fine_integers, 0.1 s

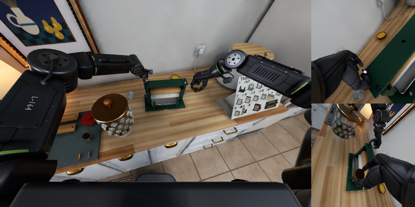R 534 -216 269, -3 1 -100, 39 92 0, 13, tips 13 21 105, 13 55 105, 6 38 53, -9 36 47, -18 35 43. L 675 61 202, -4 -10 -99, -99 14 3, 16, tips 14 -19 91, 15 -58 92, 5 -37 60, -9 -34 52, -18 -33 47. Base. Head 0 52. Camera 131 -1 659, 61 0 -79, 0 -100 0
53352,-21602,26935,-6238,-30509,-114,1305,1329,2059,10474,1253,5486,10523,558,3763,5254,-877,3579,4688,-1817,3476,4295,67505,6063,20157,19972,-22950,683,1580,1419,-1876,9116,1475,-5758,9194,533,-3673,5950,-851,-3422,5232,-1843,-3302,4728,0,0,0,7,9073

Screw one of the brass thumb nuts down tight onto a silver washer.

58400,-20712,25841,-6368,-30470,-127,35,1415,3282,10211,1410,4314,10144,557,3767,5250,-896,3602,4654,-1759,3397,4383,67497,6064,20142,19965,-22943,685,1489,1479,-2045,9036,1466,-5867,9191,534,-3672,6171,-851,-3338,5492,-1743,-3202,4928,-7,-4,-3,5,9072
